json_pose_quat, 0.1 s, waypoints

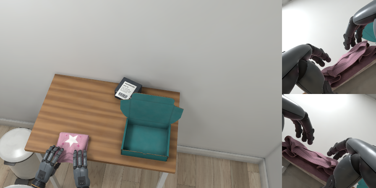R 465 89 -2, 86 36 -37, 34 14 93, 85, tips 17 -4 124, 28 98 125, 6 98 124, -17 98 121. L 452 188 -3, 92 -12 -37, -37 4 -93, 85, tips 17 4 124, 28 -97 125, 6 -98 125, -17 -98 121. Base. Camera -11 -246 1323, 58 9 -81, 25 -97 8
{"right": {"position": [0.465, 0.089, -0.002], "rotation": [0.312, 0.460, 0.687, 0.468], "gripper": 0.085, "thumb": [0.017, -0.004, 0.124], "index": [0.028, 0.098, 0.125], "middle": [0.006, 0.098, 0.124], "ring": [-0.017, 0.098, 0.121]}, "left": {"position": [0.452, 0.188, -0.003], "rotation": [0.369, -0.548, 0.621, -0.421], "gripper": 0.085, "thumb": [0.017, 0.004, 0.124], "index": [0.028, -0.097, 0.125], "middle": [0.006, -0.098, 0.125], "ring": [-0.017, -0.098, 0.121]}, "base": [0.000, 0.000, 0.000]}

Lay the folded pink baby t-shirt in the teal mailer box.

{"right": {"position": [0.469, 0.090, -0.002], "rotation": [0.320, 0.455, 0.677, 0.482], "gripper": 0.084, "index": [0.029, 0.097, 0.125], "ring": [-0.017, 0.097, 0.121]}, "left": {"position": [0.457, 0.187, -0.003], "rotation": [0.379, -0.541, 0.614, -0.432], "thumb": [0.017, 0.005, 0.124], "middle": [0.006, -0.099, 0.125], "ring": [-0.018, -0.098, 0.121]}}
